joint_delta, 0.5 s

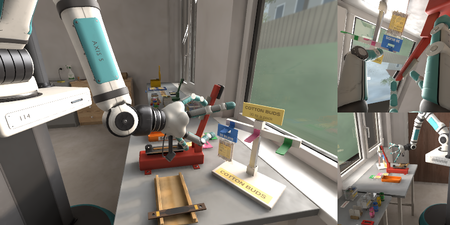R joints 7 40 124 -55 -68 -40, 646 118 207, 71 67 -20, -47 67 58, 87, tips 0 -52 147, 112 -36 130, 31 42 147, -30 41 147, -113 -36 129. Torso joints 656. Base. Camera 660 -343 386, -25 92 -32, 97 25 -2

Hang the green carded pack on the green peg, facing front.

R374281582647839736501t500500500i501500499m500500500r500500500l500500500 B500500500
